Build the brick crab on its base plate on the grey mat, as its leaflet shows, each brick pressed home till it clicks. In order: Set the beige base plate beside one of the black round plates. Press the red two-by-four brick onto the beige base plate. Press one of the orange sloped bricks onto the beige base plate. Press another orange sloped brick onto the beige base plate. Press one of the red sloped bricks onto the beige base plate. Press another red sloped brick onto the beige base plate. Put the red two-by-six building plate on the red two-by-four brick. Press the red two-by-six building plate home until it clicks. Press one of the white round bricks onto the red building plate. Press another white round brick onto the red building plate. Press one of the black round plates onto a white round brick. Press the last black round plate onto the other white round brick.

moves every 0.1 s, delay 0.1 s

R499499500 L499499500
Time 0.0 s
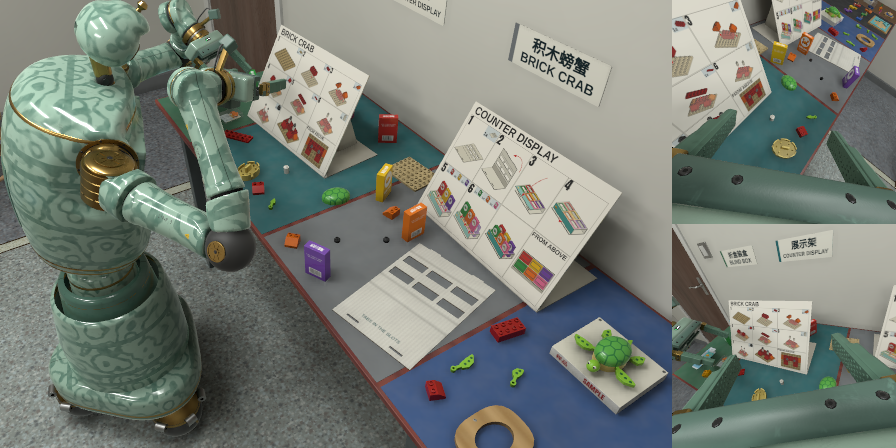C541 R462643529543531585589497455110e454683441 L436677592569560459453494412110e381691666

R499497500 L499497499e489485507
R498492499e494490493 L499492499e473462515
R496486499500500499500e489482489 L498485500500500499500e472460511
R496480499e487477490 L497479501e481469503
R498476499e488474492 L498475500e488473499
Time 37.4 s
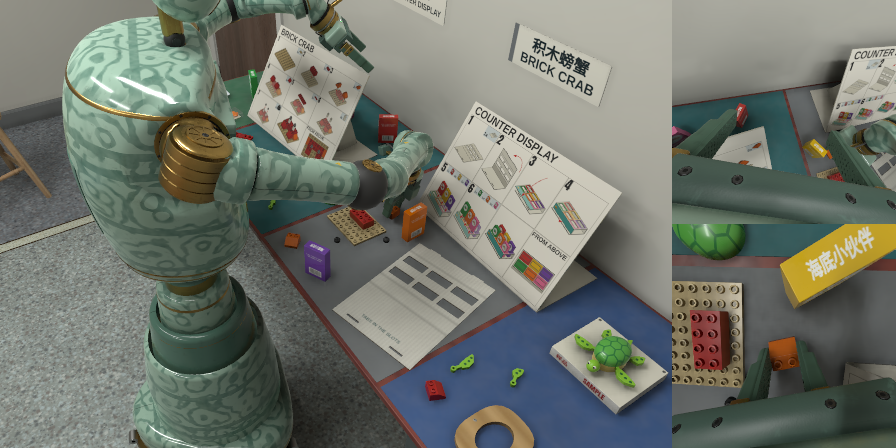C541 R537737532484597516568499573030e515663461 L521660584570571508512500401108e430640627

R500491500
R500480500
R499467500500502500500
R497456500499505501500
R492450500499506501500e511479486
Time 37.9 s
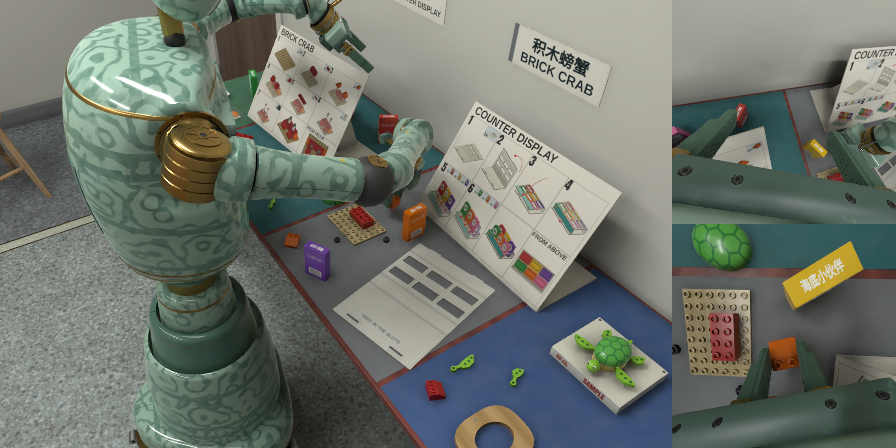C541 R537727533485597516570499571030e517659459 L521660584570571508512500401108e430640627

R484450501500506500500
R470461502500507500500
R458475503500507501500
R455499504500507501500
R459522504499506501500
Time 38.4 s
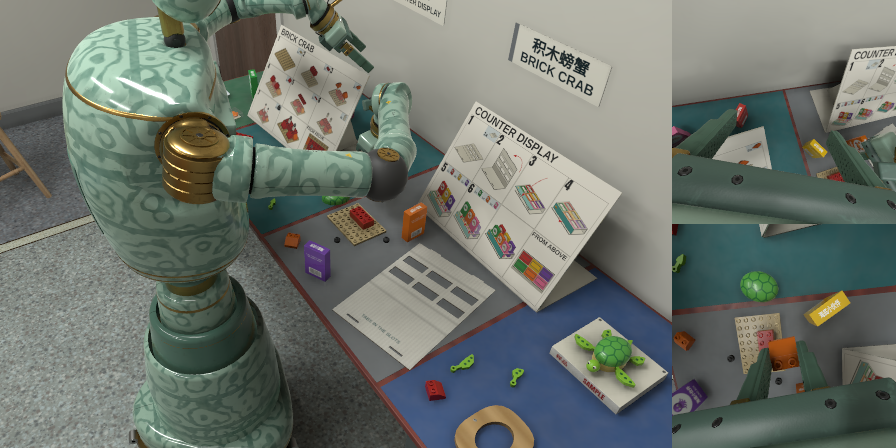C541 R522707534487597518579499562030e522650452 L521660584570571508512500401108e430640627

R471536502500506501500
R484540501500506500500
R494534500500504500500
R498524500500503500500
R499513500
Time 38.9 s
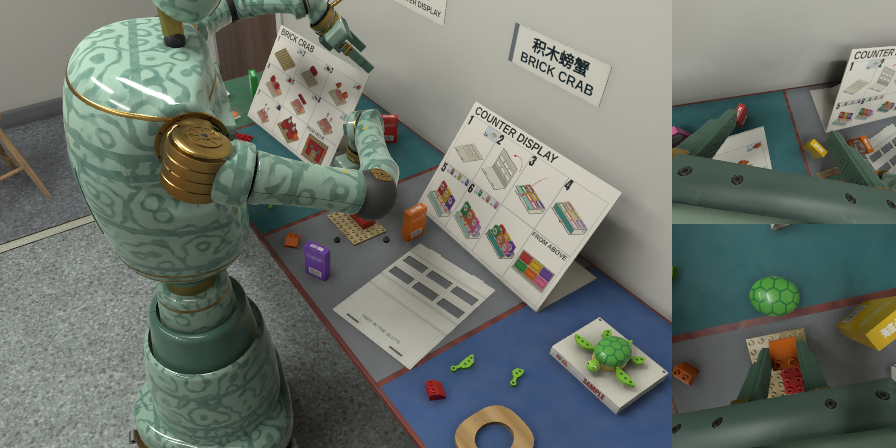C541 R512725534488598519584500554030e518661452 L521660584570571508512500401108e430640627

hold
hold
hold
R499503502501500500500
R499508503
R499511502501500500500
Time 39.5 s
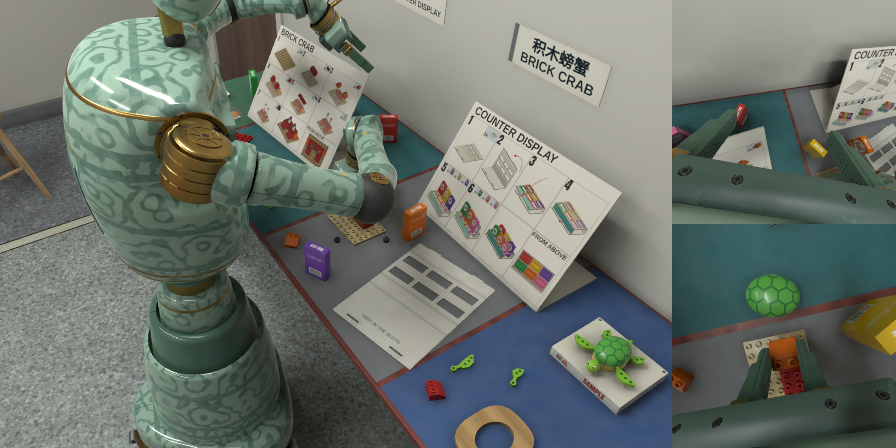C541 R511728535488597519585500553030e517664452 L521660584570571508512500401108e430640627

R500511500
R500510498
R500509498
R500507499
R500504500e496506499
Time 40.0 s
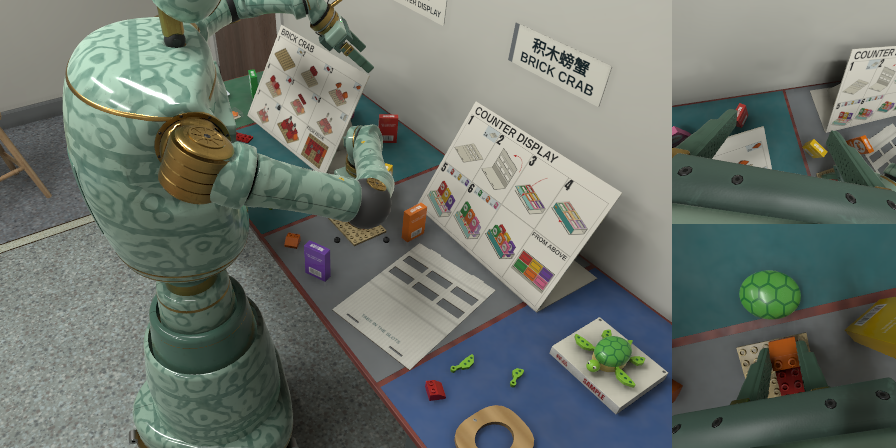C541 R511734535488597520585500553030e516667452 L521660584570571508512500401108e430640627

R500502500e497505499
hold
hold
hold
R500505500
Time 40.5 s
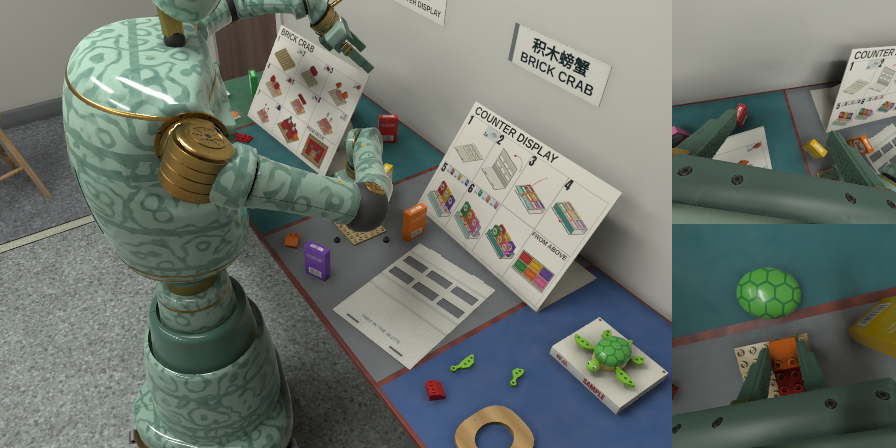C541 R512735535488597520585499553030e515669452 L521660584570571508512500401108e430640627

R500509500
R500509500
hold
R500505500
R500502499
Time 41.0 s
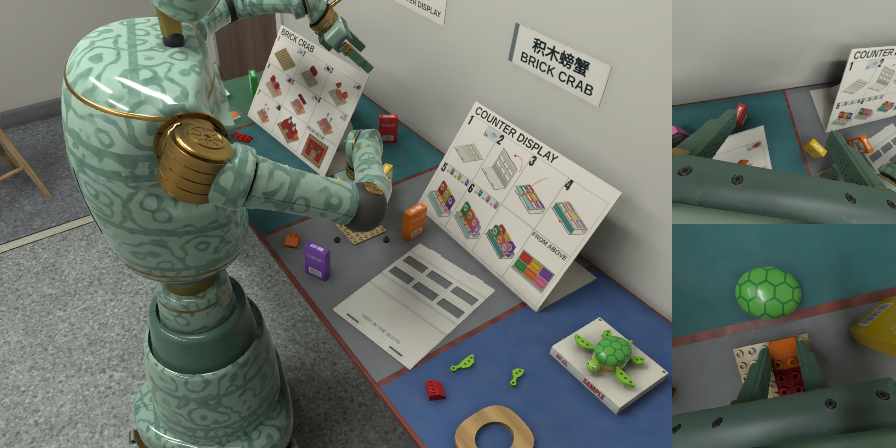C541 R512736535488597520585499553030e515669453 L520660584570571508512500401108e430640627

hold
R500501500
hold
hold
R500500500
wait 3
R500500500500500500519
hold
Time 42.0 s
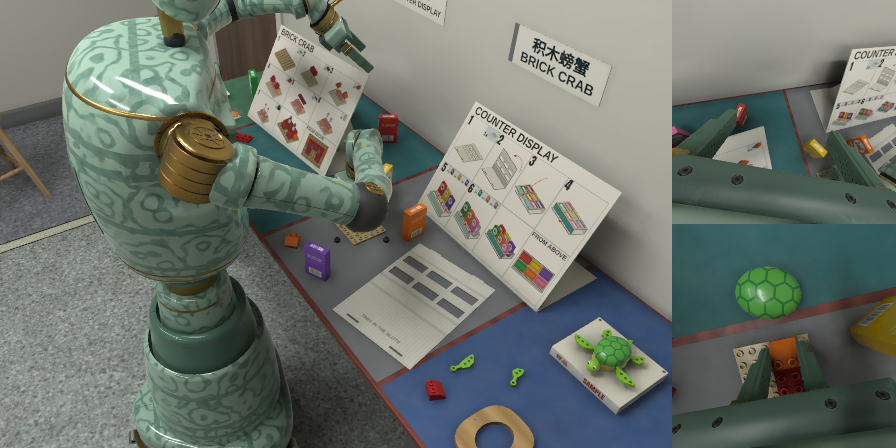C541 R512736535488597520585499553030e515669452 L521660584570571508512500401108e430640627

hold
hold
R499498500
R499491500
R499482499500501500500
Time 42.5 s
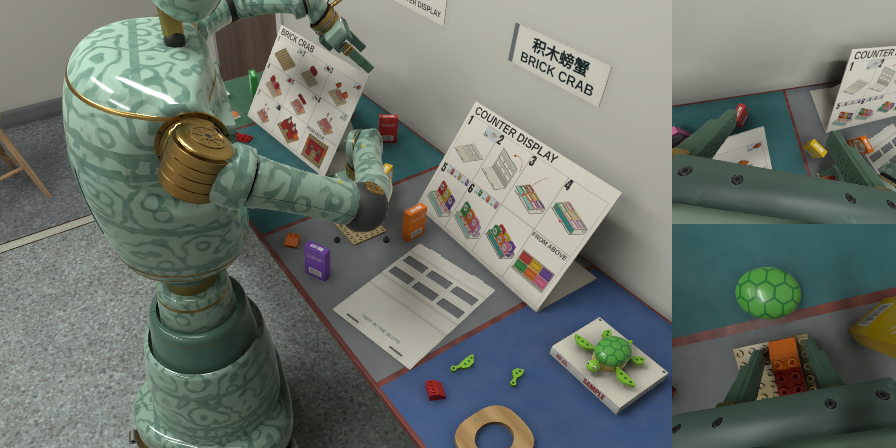C541 R511735535488597520585500553049e515669452 L521660584570571508512500401108e430640627

R495480498500509500500
R490483497500519500500
R484488495500524500500
R479492493499526500500
R477495493499528500500
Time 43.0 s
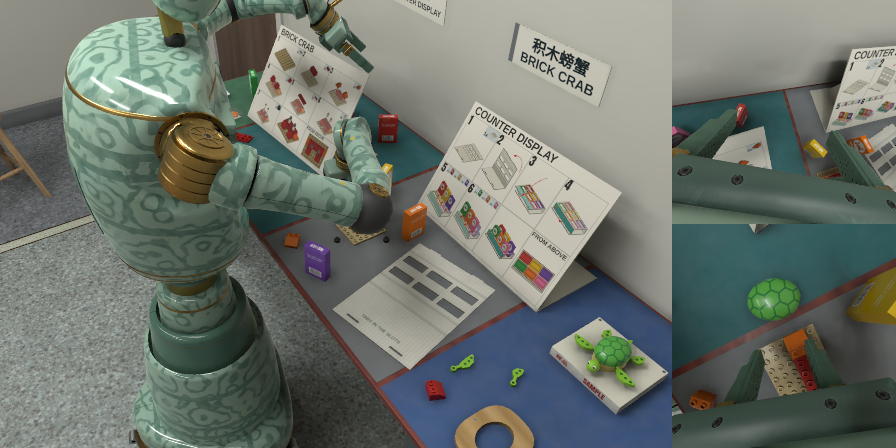C541 R506727533494597523596499526049e517667449 L521660584570571508512500401108e430640627

R476497493500528500500e500500499
R477498492500527500500e505490503
R478498492499527501500e506485508
R478498493499526501500e504486511
R480499493499524500500e503487512
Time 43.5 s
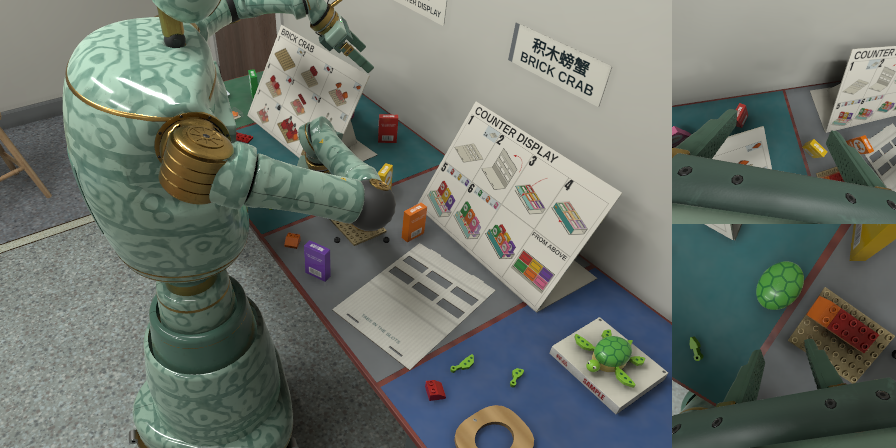C541 R494725529506597522597500475049e518665449 L521660584570571508512500401108e430640627

R485499494500518500500e502488511
R490499496500512500500e502490509
R494500498500507501500e501494506
R497500499
hold
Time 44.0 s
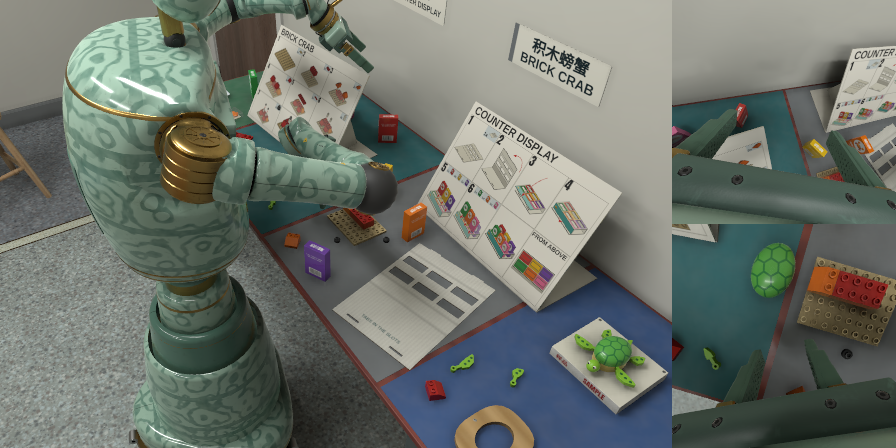C541 R488725527511597520587500451049e519660454 L521660584570571508512500401108e430640627

hold
hold
B498496505
B494487514
B490476525
R499499498500500499500 B486466535
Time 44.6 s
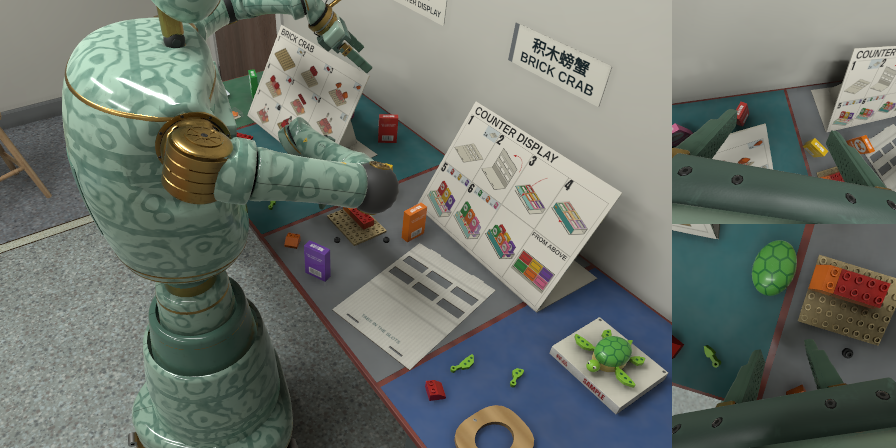C541 R487725526510597520588501453049e519659453 L519660584570571509514500401108e427640624

B483459542
B482456546
B483456547
B484459544
B485465537
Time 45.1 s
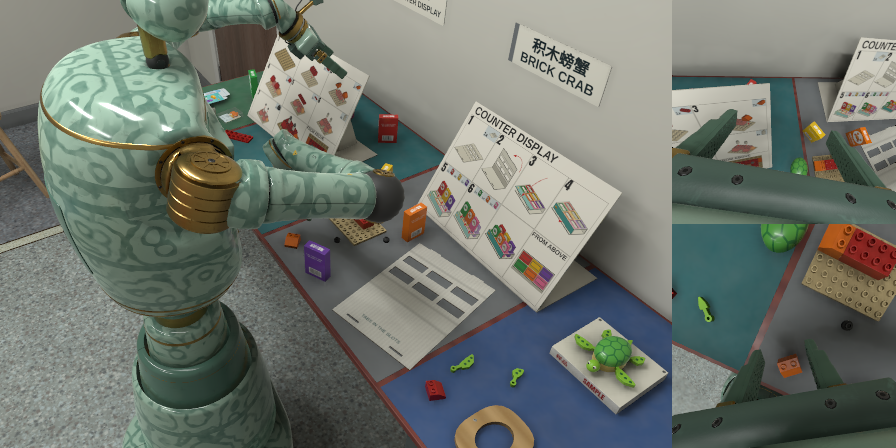C541 R479725514508597521594500466049e522659448 L503660576568571519527500404108e404640601

B488473528
B493483518
hold
hold
R500500501
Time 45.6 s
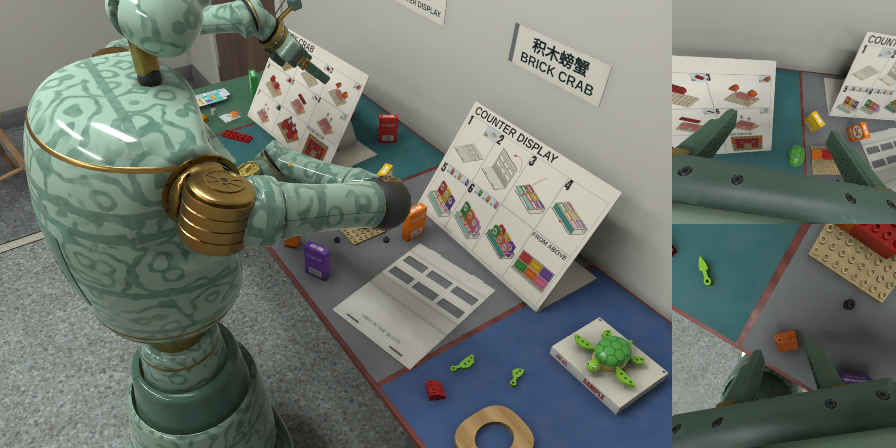C541 R475725505506597522597500476049e524659444 L491660569565571527538500407108e393640586

hold
hold
hold
hold
R500509500e499500501
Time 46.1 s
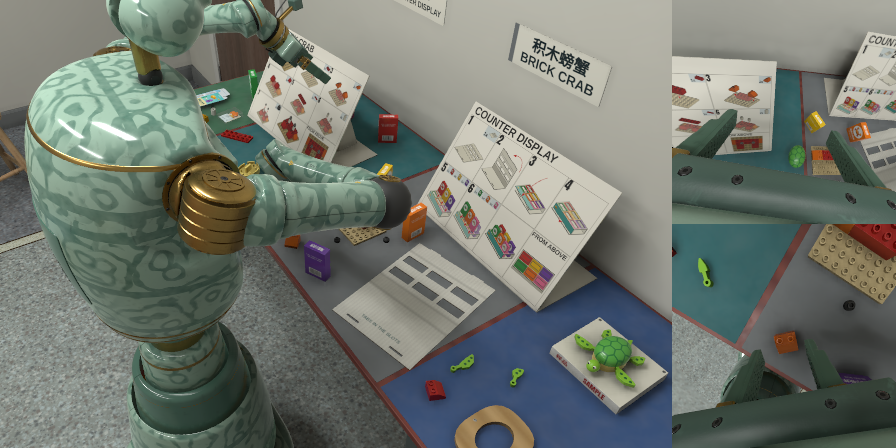C541 R475725505506597522597500476049e524659444 L491660569565571527538500407108e393640587

R501519499e498501502
R501522499e497506501
R501522500
R500517500
R499511500
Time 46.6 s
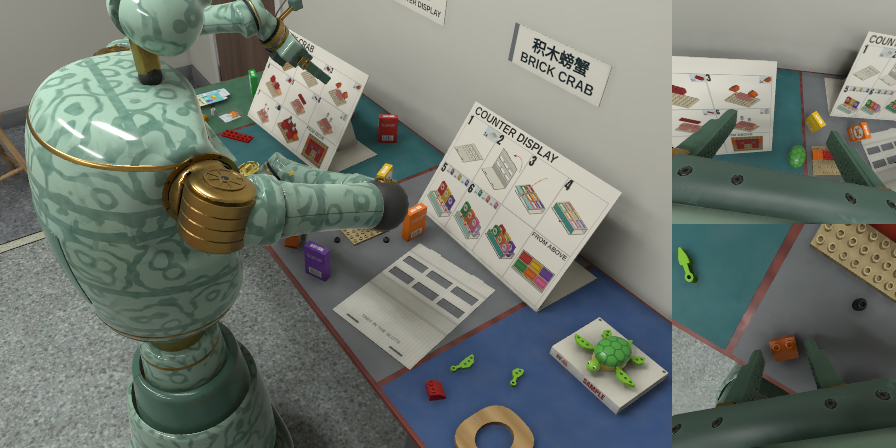C541 R475733505506597522597500476049e523662444 L491660569565571527538500407108e393640587

hold
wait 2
R500500499500500500460
R500500499500500500460
R500500500500500500460
hold
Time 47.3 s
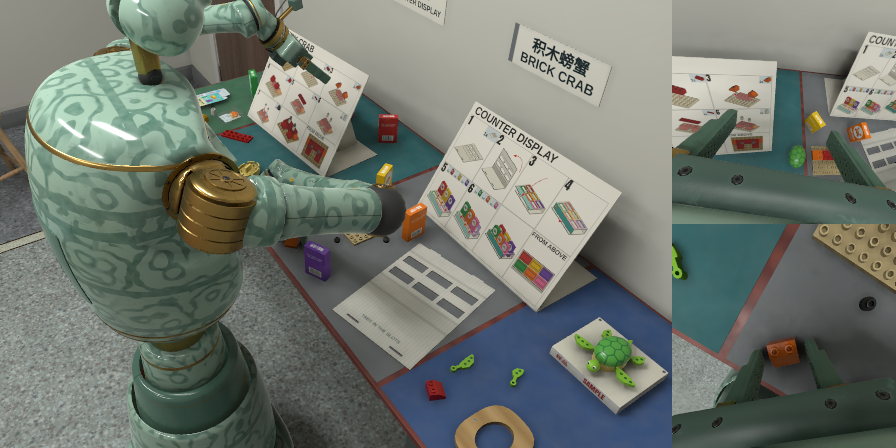C541 R476737505506597522597500476049e522664444 L491660569565571527538500407108e393640587

R499499500500500500460
R499499499500500500490
R500493499500499500490
R500482500500499500490
R510474502500494500500
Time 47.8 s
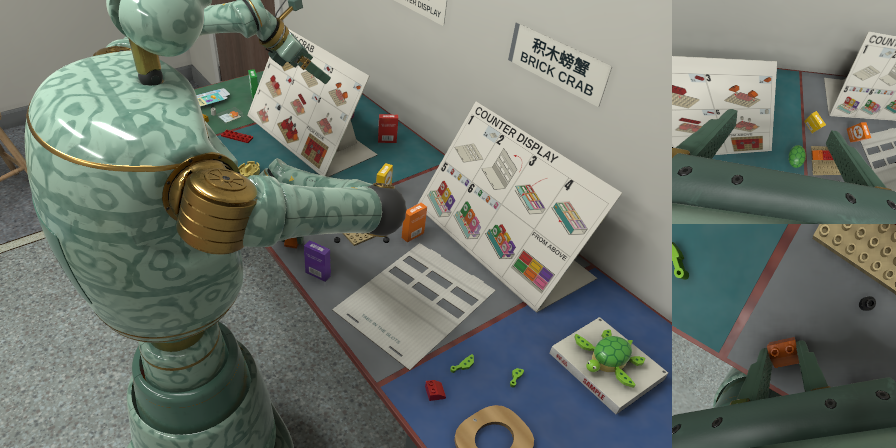C541 R475736505505597522597500477030e522663444 L491660569565571527538500407108e393640587

R526471504500485500500
R542476507500479501500
R553485509500476501500
R558493510500475500500
R559497510500475500500
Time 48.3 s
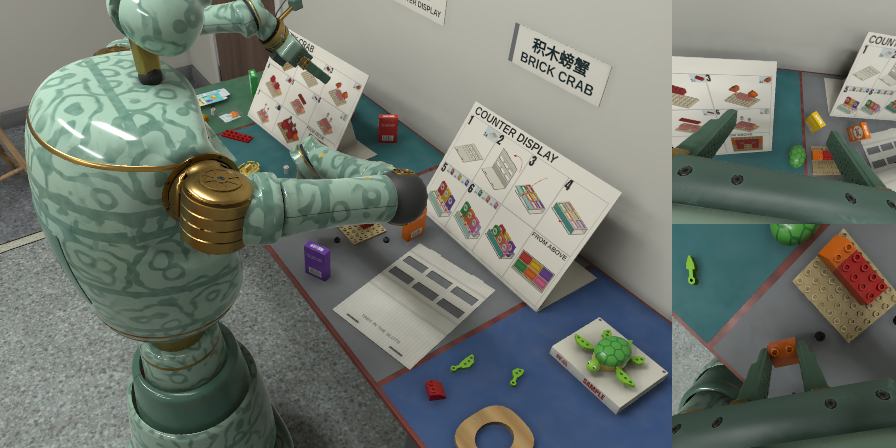C541 R492724509498597522600500506030e530651437 L491660569565571527538500407108e393640587

R557500509501476500500
R552503508501478500500
R540506506500482499500
R525510504500487499500
R513509502500492499500
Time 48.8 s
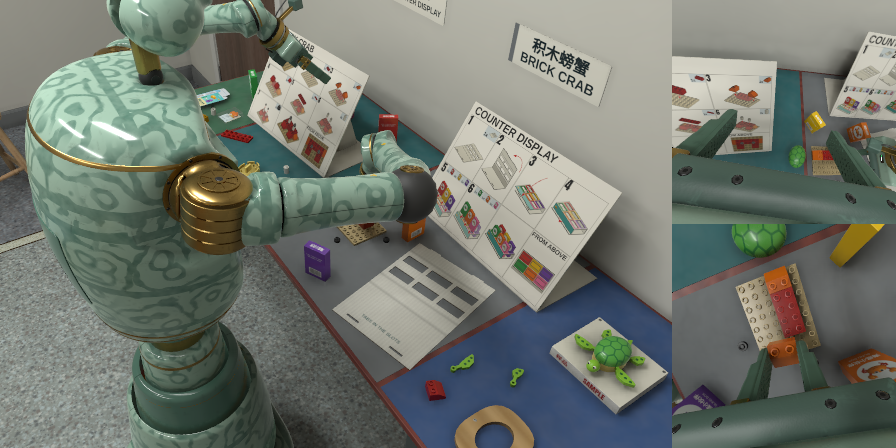C541 R521725514489597520589501546030e532647435 L492660569565571527538500407108e393640587

R505504500501496500500
hold
R499500499500500500500
hold
R499501500
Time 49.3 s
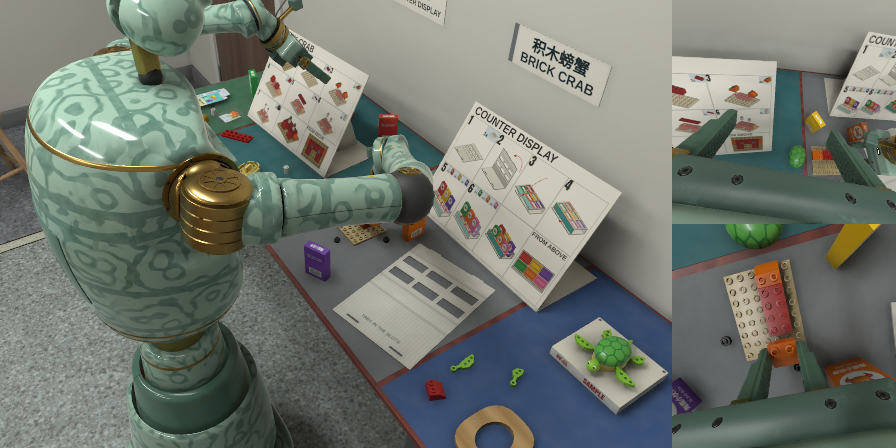C541 R525727514488597519585500553030e531649435 L491660569565571527538500407108e393640587

R498504500500500499500
R498507500
R498510500500500499500
R499511501
R499510501
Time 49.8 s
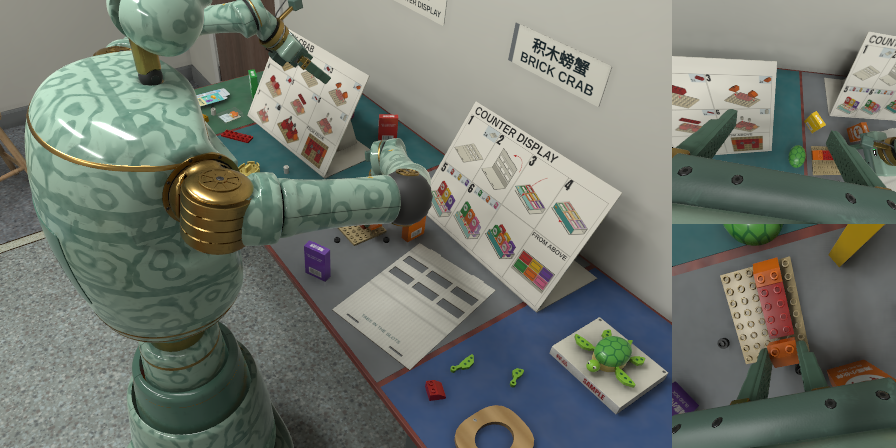C541 R524731514489598519585499552030e531651436 L491660569565571527538500407108e393640587

R499508500
R499505500
R500503500
R500501500
hold
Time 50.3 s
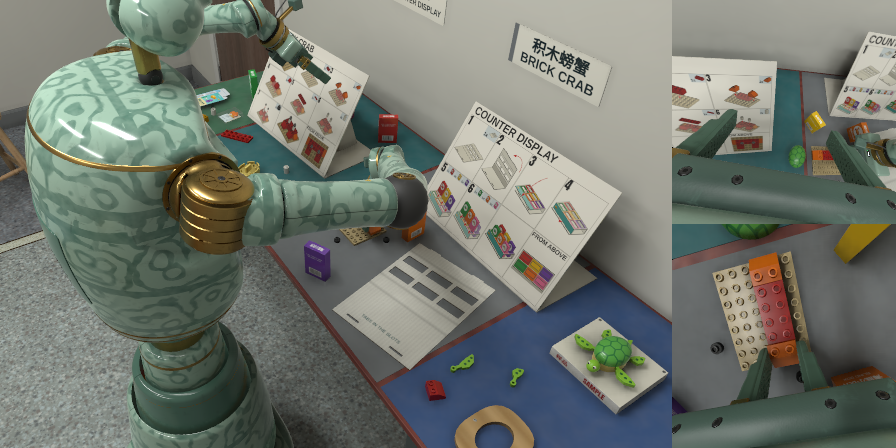C541 R524735515489598519585499552030e530653437 L491660569565571527538500407108e393640587

hold
R500500500
R500502500
R499505500
R499509500
R499509500
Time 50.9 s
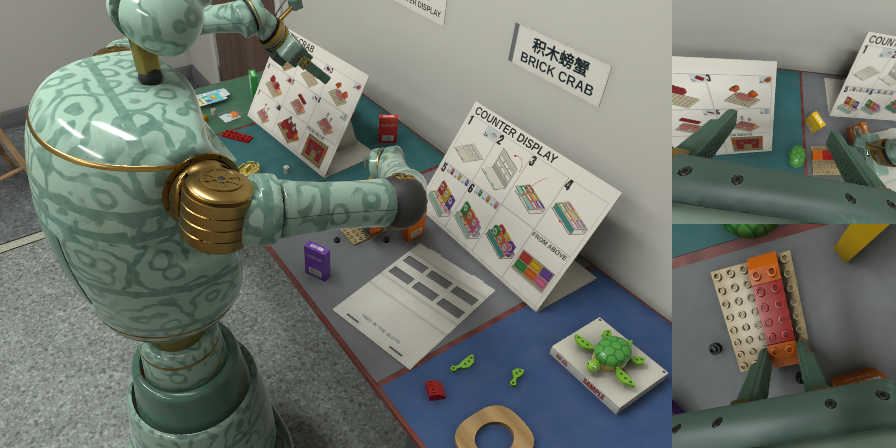C541 R524735515489598519585499552030e529654437 L491660569565571527538500407108e393640587

hold
R499504500
R499501500
R499500500
hold
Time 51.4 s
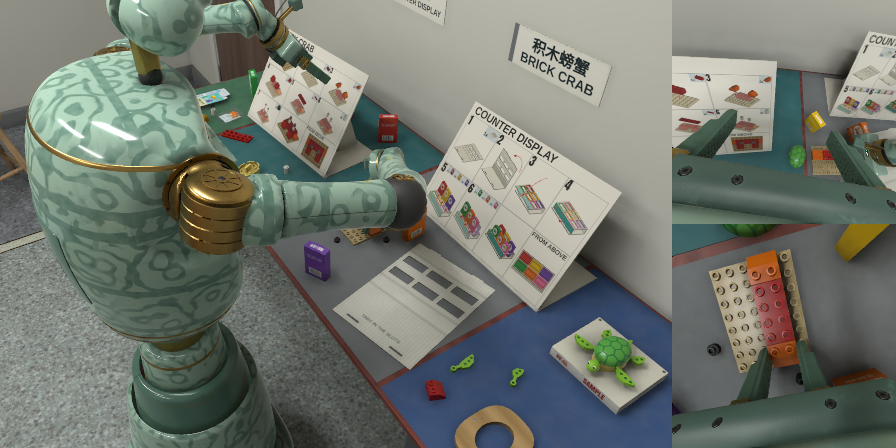C541 R524736515489598519585499552030e529654437 L491660569565571527538500407108e393640587

hold
hold
R499500500500500500519
hold
R500500500
hold
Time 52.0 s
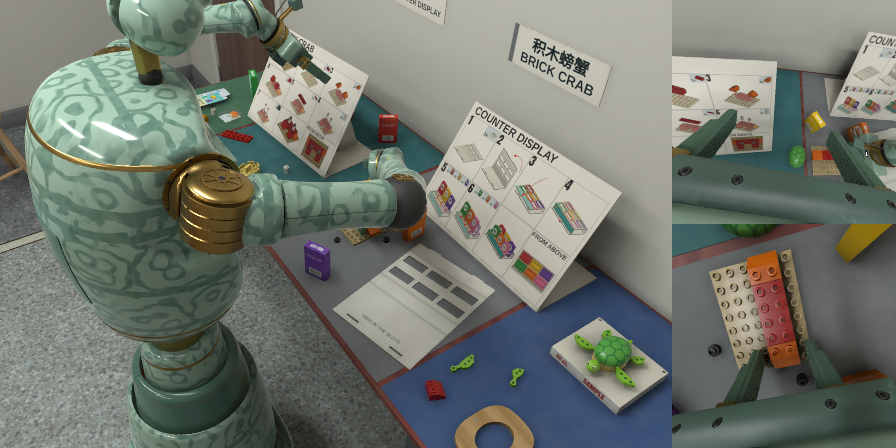C541 R524736515489598519585499552049e529654438 L491660569565571527538500407108e393640587

R500498500
R499488500
R500478496500498500500
R504477479499493499500
R508482461498488499500
R510489448497485499500
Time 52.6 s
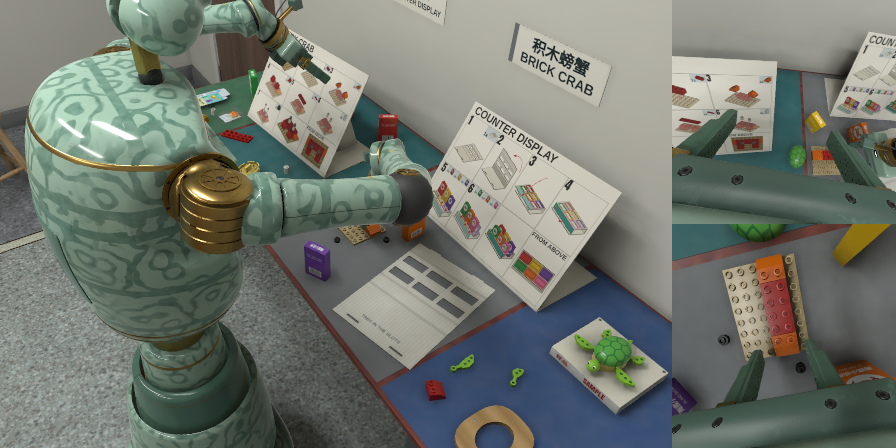C541 R524730514489598519584499555049e532649434 L491660570565571527538500407108e393640587

R511494443497483499500
R512497441497482498500
R512499441497483498500
R512500441497483498500
R512500440498483498500
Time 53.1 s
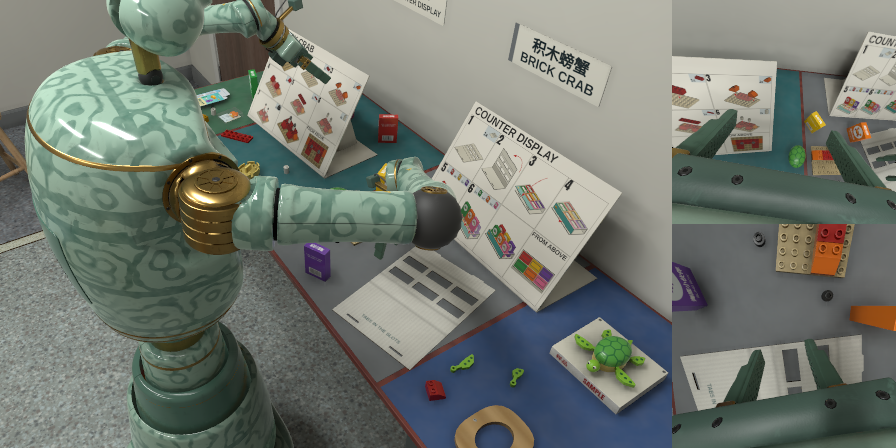C541 R531725482489599511561499579049e538641410 L491660569565571527538500407108e393640587

R512500440498483498500
R512500441498483498500
R512500441498482497500
R512500441498482497500
R512500442498483497500
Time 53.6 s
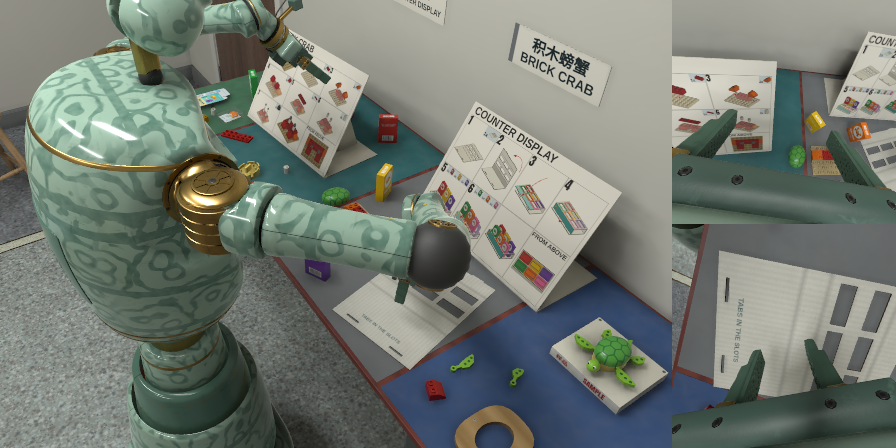C541 R538725450492600505533498594049e536635384 L491660569565571527538500407108e393640587

R512500442498483497500e478500454
R513500441499483497500e473507454
R512501442499483497500
R512500447499484497500
R510500454499486497500
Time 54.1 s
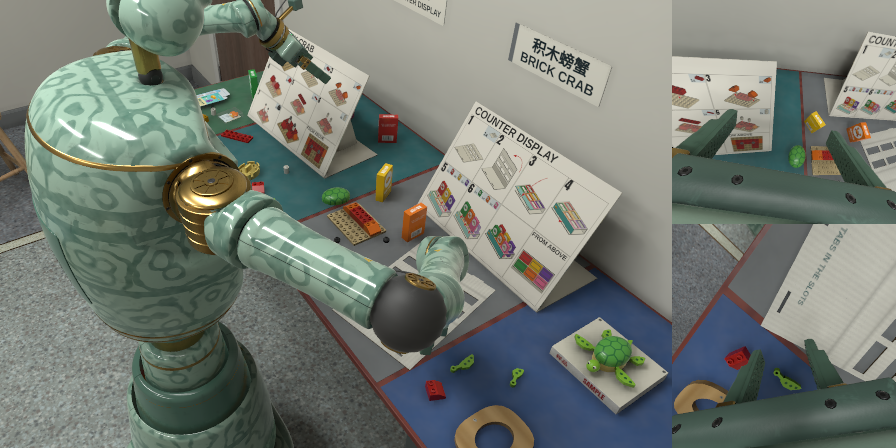C541 R546725418497600501501499600049e523635359 L491660569565571527538500407108e393640587

R508500465500490498500
R505500476500494499500
R503500488499497499500
hold
hold
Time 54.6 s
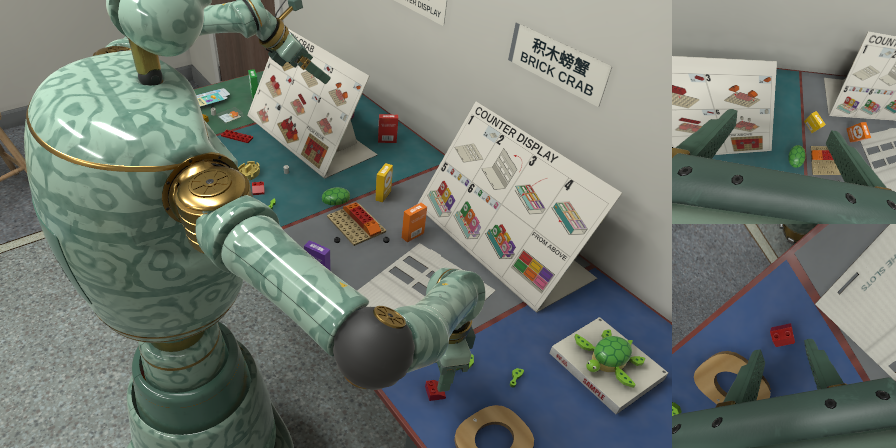C541 R550726402500600500484500599049e514636349 L491660569565571527538500407108e393640587

R499499500500500500500
hold
R500501499
R500510499
R499518500
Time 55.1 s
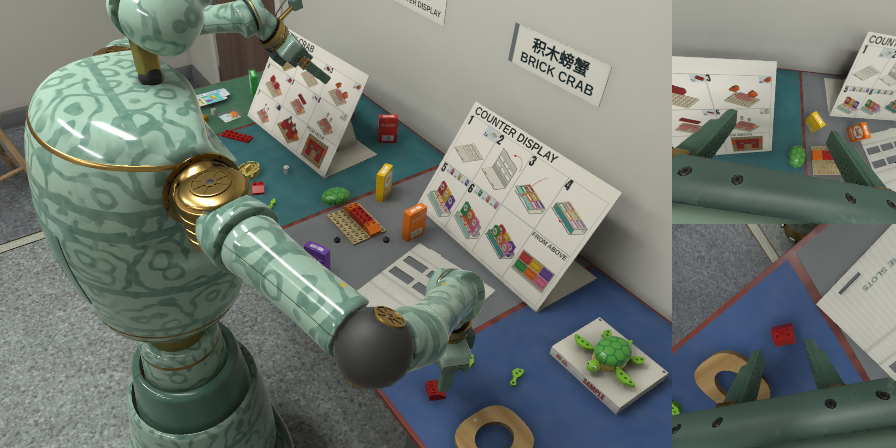C541 R550725401500600500484500599049e514636349 L491660569565571527538500407108e393640587

R499522500500501500500
R500522499
R500517500
R500511500
R499505500
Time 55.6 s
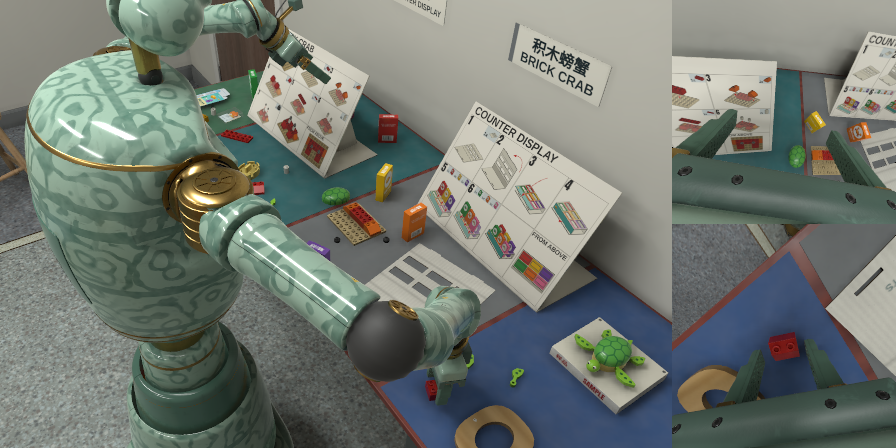C541 R550737401500600500485500599049e518638353 L491660569565571527538500407108e393640587

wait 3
R500499500500500500460
R500500500500500500460
R500500500500500500460
hold
hold
